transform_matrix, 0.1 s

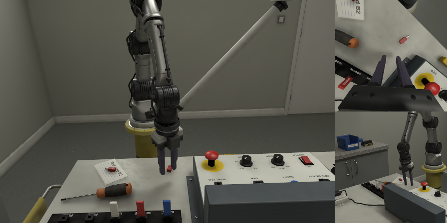R 302 88 860, -14 -2 -99, -53 85 6, 29. Camera 901 101 1286, -93 -1 -38, 0 100 -4
matrix: -0.838 -0.528 -0.138 0.302 -0.530 0.847 -0.020 0.088 0.128 0.056 -0.990 0.860; gripper: 0.029

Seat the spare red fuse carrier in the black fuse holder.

matrix: -0.869 -0.429 -0.246 0.298 -0.438 0.899 -0.020 0.088 0.229 0.090 -0.969 0.858
